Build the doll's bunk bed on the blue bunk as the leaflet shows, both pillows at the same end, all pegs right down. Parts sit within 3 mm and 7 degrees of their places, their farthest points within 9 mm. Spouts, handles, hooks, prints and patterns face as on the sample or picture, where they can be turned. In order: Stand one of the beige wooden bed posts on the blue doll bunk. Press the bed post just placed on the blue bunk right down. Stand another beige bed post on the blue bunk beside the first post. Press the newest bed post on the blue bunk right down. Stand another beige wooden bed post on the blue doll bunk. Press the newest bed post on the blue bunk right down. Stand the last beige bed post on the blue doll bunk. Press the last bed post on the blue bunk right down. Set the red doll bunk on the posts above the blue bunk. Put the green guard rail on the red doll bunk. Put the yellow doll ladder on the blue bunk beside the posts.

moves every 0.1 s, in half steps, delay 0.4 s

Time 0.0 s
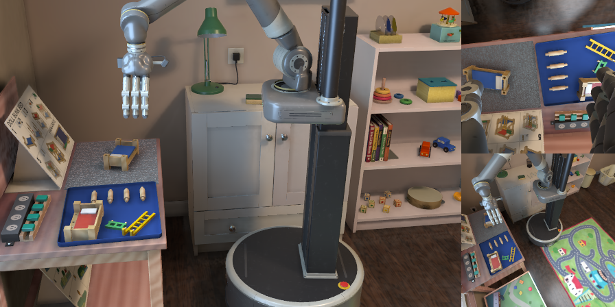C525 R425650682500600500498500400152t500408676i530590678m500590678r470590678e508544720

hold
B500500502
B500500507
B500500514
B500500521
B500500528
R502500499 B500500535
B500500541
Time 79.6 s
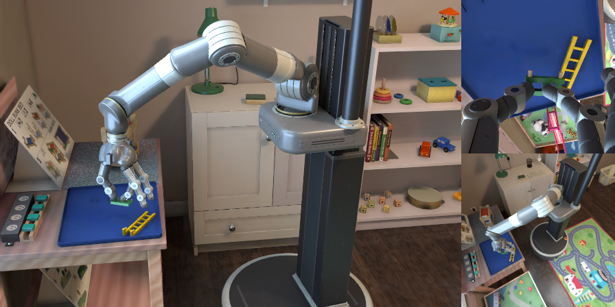C525 R414703625495599485597501475010t500482676i530595676m500516678r470597676e495582610

R527472612460534517500
R524476612461538519500
R520478610462542523500e469502605
R516480611463548527500
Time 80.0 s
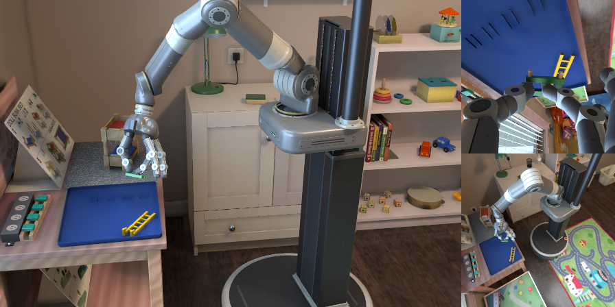C525 R423692650481588456593501463010t500482676i530594676m500516678r470596676e492561637

R511484615465554533500
R505486620468560539500
R494488623473564543500
R483492622477568547500
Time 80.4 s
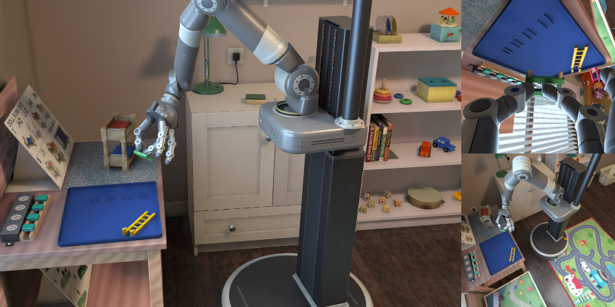C525 R428686674452567443577501436010t500482676i530594676m500516678r470595677e486557662

R472498618482570548500e457588587
R454506612491568546500e456596557
R442516591496558539500e458592531
R440526556497538525500
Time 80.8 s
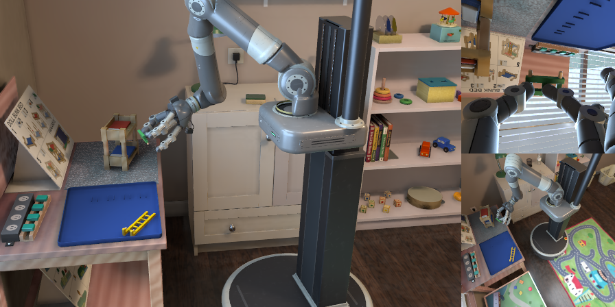C525 R427682701413535464539501408010t500482676i530594676m500516678r470595677e480565687

R446528526500518513500
R459522507
R473514499
hold
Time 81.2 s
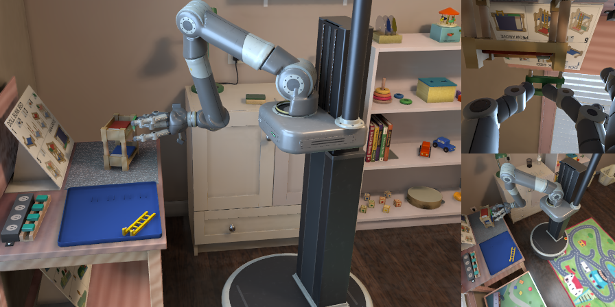C525 R417684725400504506494500400010t500482676i530594676m500516678r470595677e471583701

hold
R499500496500500500500
hold
hold
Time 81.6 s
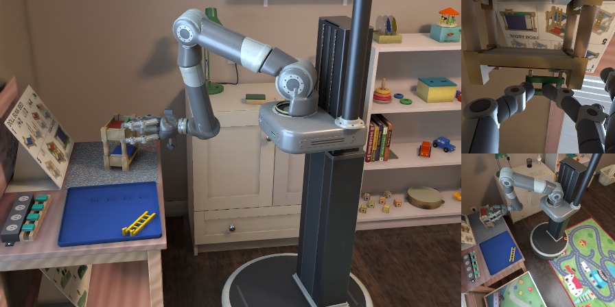C525 R410687728401500511489500401010t500482676i530595676m500516678r470595677e468591702

R499502498
R497504497
R500506497
R502506499500502500500
R500508500
